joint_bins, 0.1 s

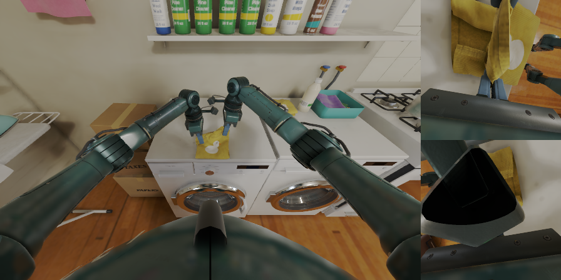R joints 67 8 -53 56 61 -99 -52, 580 -65 941, -4 15 -99, 100 -1 -4, 4. L joints 66 7 -60 55 65 -92 -51, 569 41 900, -5 -18 -98, -100 2 5, 5. Torso joints 429. Base. Head 0 45. Camera 111 0 1360, 71 0 -71, 0 -100 0

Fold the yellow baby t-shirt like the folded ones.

128 128 128 128 128 128 128 2 128 128 128 128 128 128 128 46 128 128 128 128 128 128
